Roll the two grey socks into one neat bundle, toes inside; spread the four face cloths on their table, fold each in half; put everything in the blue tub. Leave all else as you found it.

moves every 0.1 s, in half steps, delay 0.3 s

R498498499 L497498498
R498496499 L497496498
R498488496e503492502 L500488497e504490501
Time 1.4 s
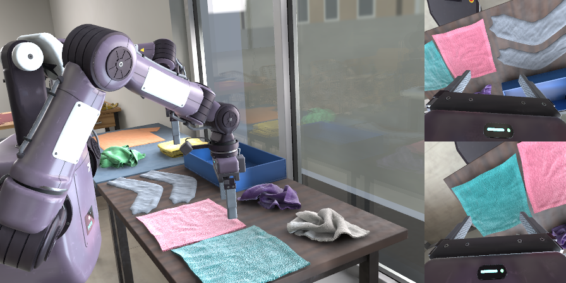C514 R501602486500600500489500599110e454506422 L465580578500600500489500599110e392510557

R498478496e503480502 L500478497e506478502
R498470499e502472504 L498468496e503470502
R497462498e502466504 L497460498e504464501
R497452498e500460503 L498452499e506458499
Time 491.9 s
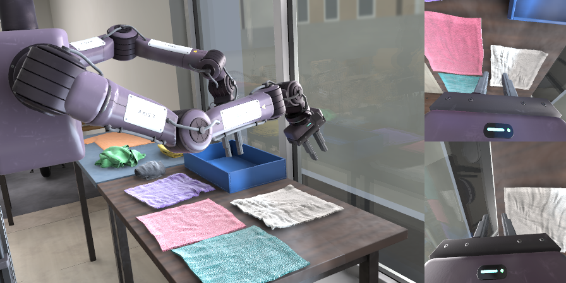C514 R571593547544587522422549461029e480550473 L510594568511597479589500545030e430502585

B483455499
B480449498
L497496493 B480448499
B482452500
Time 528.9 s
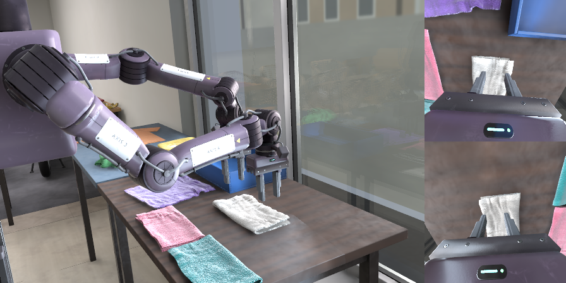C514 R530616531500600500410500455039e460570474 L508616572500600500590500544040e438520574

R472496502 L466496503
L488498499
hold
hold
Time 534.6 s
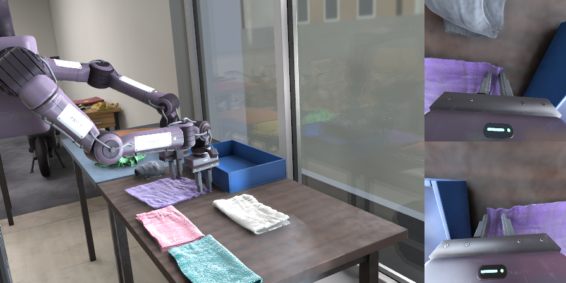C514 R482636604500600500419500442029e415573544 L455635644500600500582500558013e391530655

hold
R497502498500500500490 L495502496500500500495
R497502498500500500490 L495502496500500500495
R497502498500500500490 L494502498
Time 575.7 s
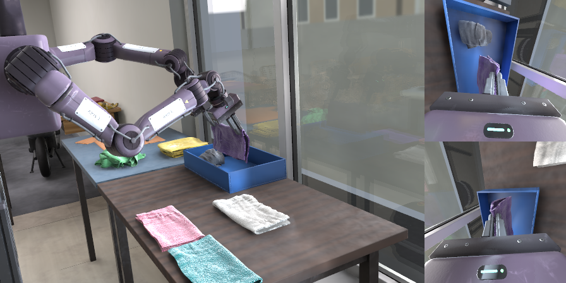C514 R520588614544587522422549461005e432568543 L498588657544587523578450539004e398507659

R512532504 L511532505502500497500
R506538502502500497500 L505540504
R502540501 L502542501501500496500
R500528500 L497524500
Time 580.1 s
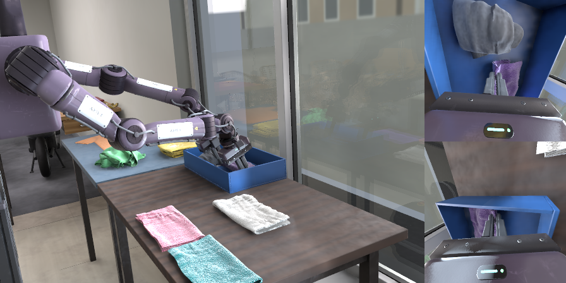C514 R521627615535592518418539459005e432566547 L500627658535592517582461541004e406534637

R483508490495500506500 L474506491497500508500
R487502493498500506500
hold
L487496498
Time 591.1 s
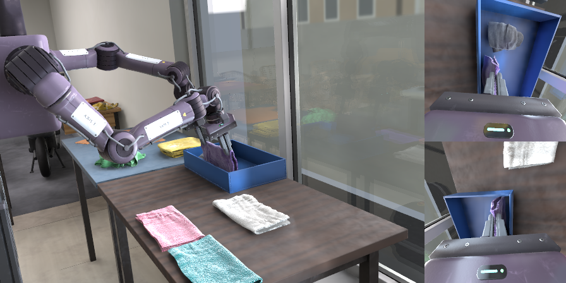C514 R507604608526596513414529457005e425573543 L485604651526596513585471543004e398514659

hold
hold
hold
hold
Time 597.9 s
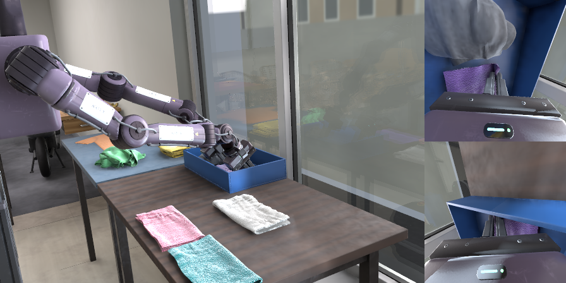C514 R530630620553581527428559464005e434564547 L509631663552581527572441537004e404541635

hold
hold
hold
hold
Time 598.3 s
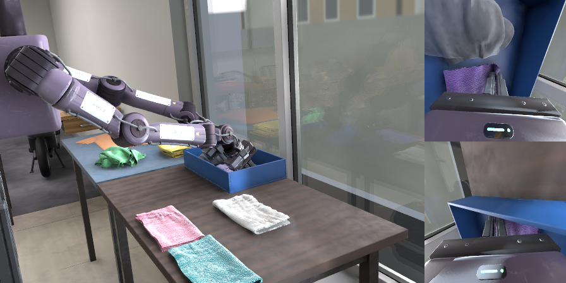C514 R531630620553580527428560464005e435563547 L510631663554580527571440536004e404544630

R498496499501500496510 L494494501502500497510
R502496501502500494514 L496492502502500497514
R504494501e507484510 L497492500502500497500
R504490501502500497521e507482510 L499490502504500495524e500496507
R500490500504500495500e504490508 L493490500502500494500e501486523
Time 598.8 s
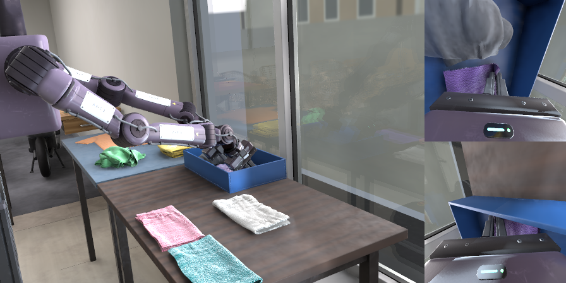C514 R531630620554580527429561464005e434563547 L511631664554579527571439536004e404544630

R498492499e502494504 L489492502501500496500e498488530
R500480500501500498500e504496501 L492480501e496484536
R500468500 L494468501e497478538
R498460499 L494454501
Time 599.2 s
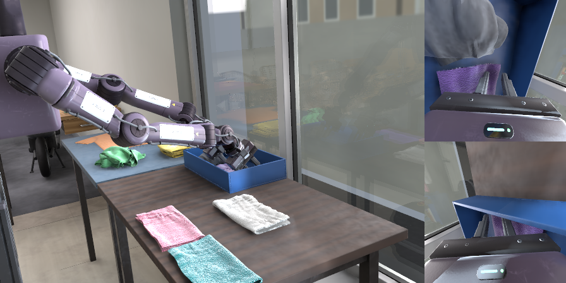C514 R533629621557577529431564466028e434563548 L512629664557577529569436535028e404542632

R495452496500500500504 L492448497500500500504
R487446493498500503500 L486444495496500505500
R483442490494500508506 L478442489495500511506
R473440486493500513500 L469440485493500513500
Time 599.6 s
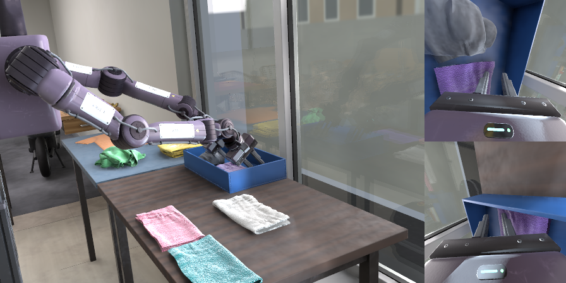C514 R533622621557577529431564466028e434564546 L512622665558576529568435534028e404536642

R462442480493500513500 L460442481493500513505
R455452477493500513500 L454452479493500513500
R452466475493500513500 L450466476493500513500
R452484475495500511500 L450484474493500513500
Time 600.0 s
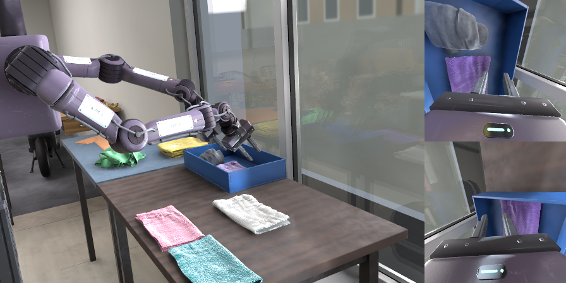C514 R529610619552582526427558463034e434566543 L507610662552581526573442537035e402525651

R451496472495500511500 L450496474493500513500
R447502467493500513500 L446502468495500514500
R443502463493500513500 L443502463496500512500e493490513
R438502460495500514500 L438500460495500511500e491488513
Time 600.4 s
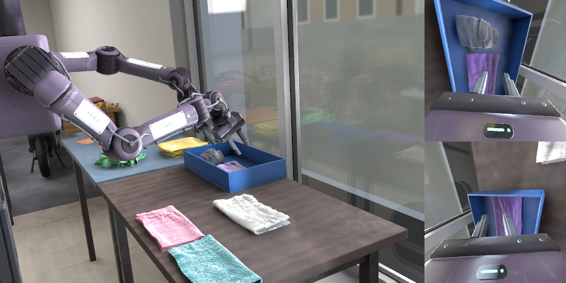C514 R518604614544587522423550461034e430571540 L497604657544587522578451539035e398518659

R435502457496500512500 L435500457493500513500
R433502456495500511500 L431502455493500513500
R432506453493500513500 L431506452493500513500
R434506452493500513500 L432506453493500513500
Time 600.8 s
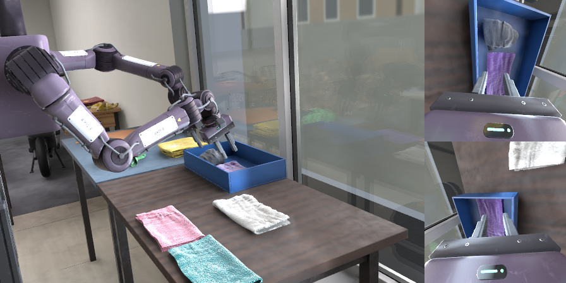C514 R506604605536592519418540459034e423577536 L484604649536591518582459541035e395515663

R432506451493500513500 L432506451493500513500
R432506451493500513500 L432506451495500511500
R432506453493500513500e479510495 L432506451495500511500e499500502
R434508455493500513500e462516480 L434506455495500514500
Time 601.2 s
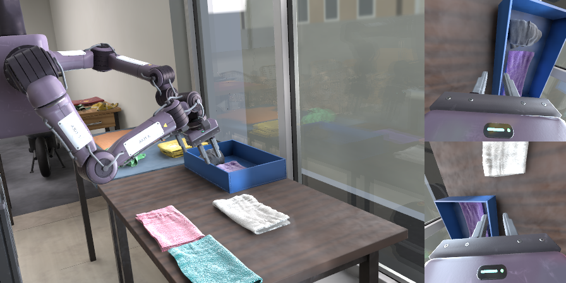C514 R491605595528595514415531457034e412583532 L470606639528595514585469543035e392515667

R437508454495500511500e460512481 L437508457495500514500
R442508458495500511500 L442508458493500513500
R445510463495500511500 L445510463495500511500
R449516468495500511500 L450514466495500511500e505496496
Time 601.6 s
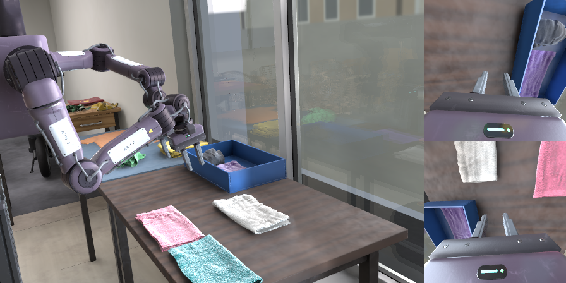C514 R477607585519598510413521456034e402587527 L455607628519598510587479544035e391515668

R454520469495500511500 L452520468496500509500e506492495
R455526470496500509500 L455526470497500508500e506504495
R460528473495500506500e471500479 L461528472495500506500
R476518482496500505500e483494485 L475518484496500505500
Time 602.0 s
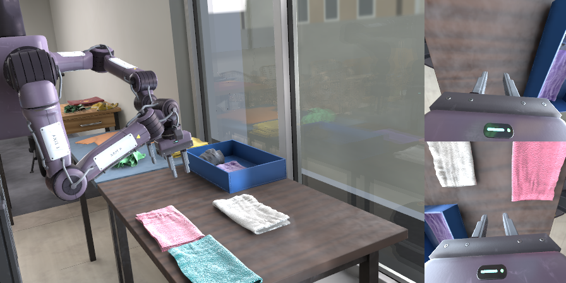C514 R465610577511599506411512455034e393590523 L443610620511599506589488544035e391516668

Le500508500
Re503500502
R499498502
hold
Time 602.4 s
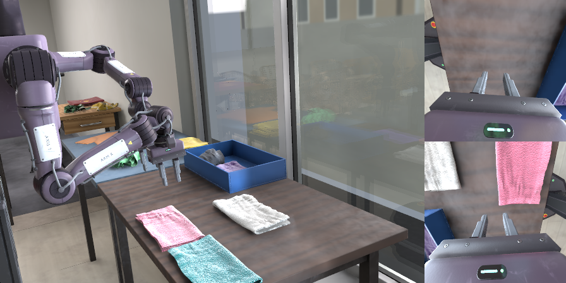C514 R458615572506600503411507455034e387590519 L437615615507600503589493545035e392517667

hold
hold
R500500500
hold
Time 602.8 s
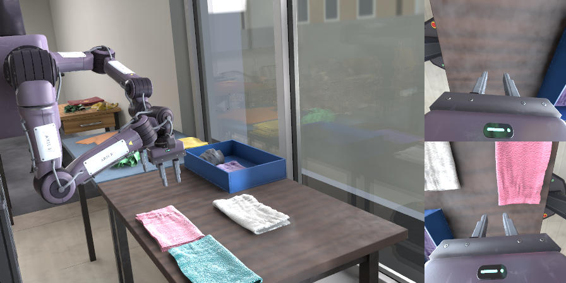C514 R458615572506600503411507455034e386590519 L437615616507600503589493545035e392517667

hold
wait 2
B500493500
B500482500
B500470500
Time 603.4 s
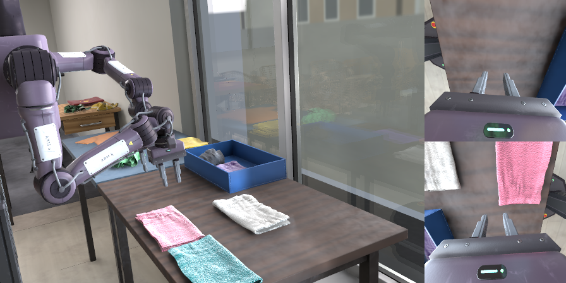C514 R459615572506600503411507455034e387590519 L437615616507600503589493545035e392517667

B500459500
B500450500
B500445501
B499443501
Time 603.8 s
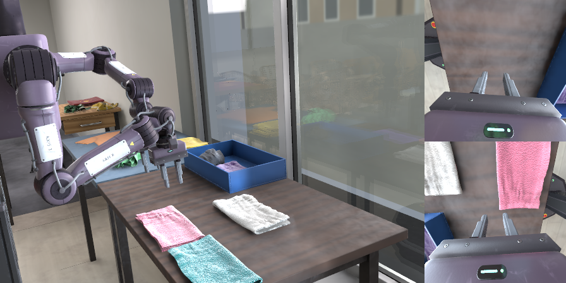C514 R461615567506600503411507455034e390590513 L439615610507600503589493545035e395517661

B499444501
B500447501
B500453500
B500462500
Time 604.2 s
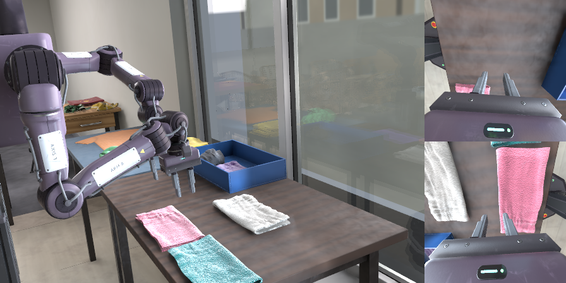C514 R472615544506600503411507455034e400590491 L451615588507600503589493545035e405517640

R498498503 B500473500
B500484500
hold
hold
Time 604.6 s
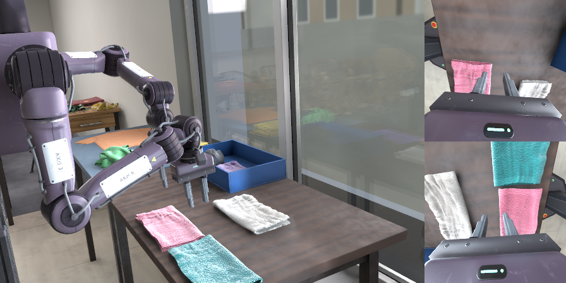C514 R482615525506600504411507455034e410590472 L460615568506600504589493545035e414517621

hold
hold
hold
hold
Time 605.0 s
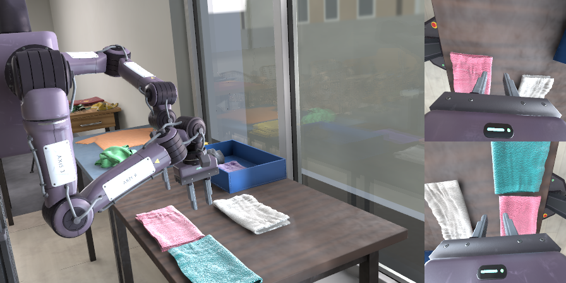C514 R483615522506600503411507455034e412590469 L461615566507600503589493545035e416517617

hold
hold
hold
R490526493496500505500 L489526495496500505500
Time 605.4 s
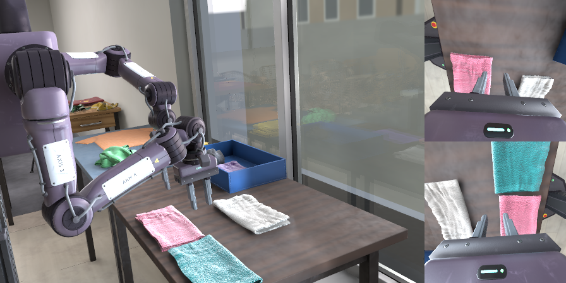C514 R484615522506600503411507455034e412590469 L462615566507600503589493545035e416517617

R484552488496500509500 L480552490496500509500
R483558485495500511500 L480558490495500511500
R485552487495500511500 L484550491495500511500
R489542492495500511500 L487542493495500511500
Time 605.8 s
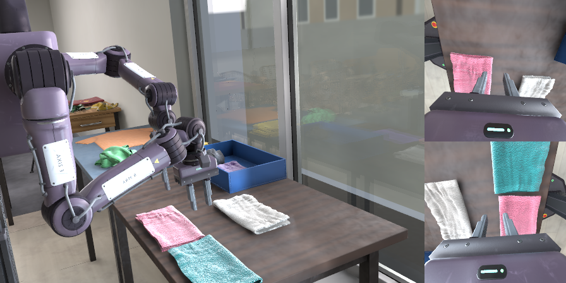C514 R483617522504600502411505455034e411590468 L461617565505600502589495545035e416519617

R491534496495500511500 L491536496495500511500
R495528496496500509500 L494528498496500509500
R498524499497500508500 L496522499497498508500
R498516499495500506500 L498516499495498506500
